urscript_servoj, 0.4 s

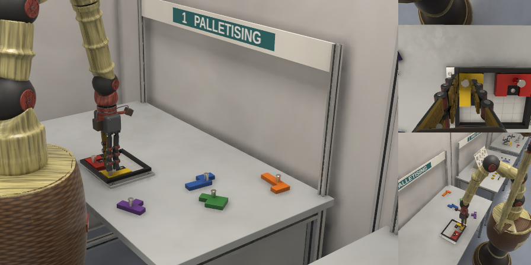R joints -56 14 42 108 1 16 -156, 262 354 73, -1 0 -100, -52 86 0, 25. Torso joints 350. Base. Camera 306 -1392 888, 14 92 -38, 99 -14 1
servoj([-0.9859, 0.2440, 0.7322, 1.8838, 0.0205, 0.2776, -2.7178])
rq_move(206)
set_torso([0.350])
set_base([0.000, 0.000, 0.0000])

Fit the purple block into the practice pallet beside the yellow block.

servoj([-0.8689, 0.1485, 0.7389, 1.9842, -0.0065, 0.2670, -2.5458])
rq_move(186)
set_base([0.000, 0.000, 0.0001])
